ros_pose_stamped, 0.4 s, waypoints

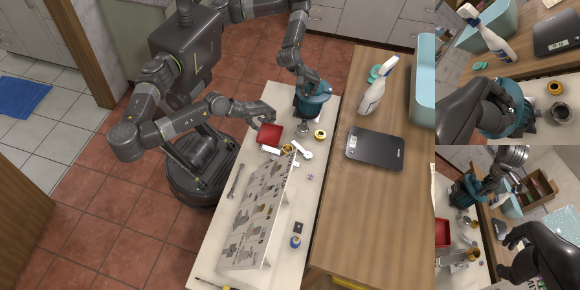R 435 -156 1064, 46 8 -88, 45 84 31, 35, tips 15 22 124, 23 72 126, 6 72 125, -10 40 66, -21 39 59. L 488 149 974, 0 -1 -100, -76 -65 0, 5, tips 14 -35 124, 24 -54 126, 6 -55 125, -10 -42 59, -22 -41 53. Base. Camera 708 -831 1976, -33 46 -82, 85 53 -4
right_pose: {position: {x: 0.4350, y: -0.1559, z: 1.0639}, orientation: {x: 0.267, y: 0.933, z: 0.104, w: 0.218}}
right_gripper: {position: 0.0353}
right_thumb: {thumb_x: 0.0151, thumb_y: 0.0217, thumb_z: 0.1243}
right_index: {index_x: 0.0235, index_y: 0.0720, index_z: 0.1259}
right_middle: {middle_x: 0.0060, middle_y: 0.0718, middle_z: 0.1253}
right_ring: {ring_x: -0.0098, ring_y: 0.0399, ring_z: 0.0664}
right_little: {little_x: -0.0208, little_y: 0.0390, little_z: 0.0594}
left_pose: {position: {x: 0.4879, y: 0.1494, z: 0.9744}, orientation: {x: 0.908, y: -0.419, z: 0.003, w: 0.003}}
left_gripper: {position: 0.0046}
left_thumb: {thumb_x: 0.0144, thumb_y: -0.0348, thumb_z: 0.1238}
left_index: {index_x: 0.0241, index_y: -0.0540, index_z: 0.1256}
left_middle: {middle_x: 0.0057, middle_y: -0.0548, middle_z: 0.1254}
left_ring: {ring_x: -0.0097, ring_y: -0.0415, ring_z: 0.0586}
left_little: {little_x: -0.0216, little_y: -0.0408, little_z: 0.0531}
base: {forward: 0.0000, left: 0.0000, turn_left: 0.000}

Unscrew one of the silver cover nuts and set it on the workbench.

right_pose: {position: {x: 0.4353, y: -0.1557, z: 1.0638}, orientation: {x: 0.267, y: 0.933, z: 0.104, w: 0.217}}
right_gripper: {position: 0.0357}
right_thumb: {thumb_x: 0.0153, thumb_y: 0.0211, thumb_z: 0.1245}
right_middle: {middle_x: 0.0060, middle_y: 0.0720, middle_z: 0.1253}
right_ring: {ring_x: -0.0107, ring_y: 0.0400, ring_z: 0.0660}
right_little: {little_x: -0.0211, little_y: 0.0383, little_z: 0.0595}
left_pose: {position: {x: 0.4879, y: 0.1493, z: 0.9735}, orientation: {x: 0.938, y: -0.346, z: -0.001, w: 0.001}}
left_gripper: {position: 0.0000}
left_thumb: {thumb_x: 0.0158, thumb_y: -0.0407, thumb_z: 0.1226}
left_index: {index_x: 0.0232, index_y: -0.0506, index_z: 0.1244}
left_middle: {middle_x: 0.0057, middle_y: -0.0520, middle_z: 0.1243}
left_ring: {ring_x: -0.0099, ring_y: -0.0410, ring_z: 0.0591}
left_little: {little_x: -0.0214, little_y: -0.0409, little_z: 0.0531}
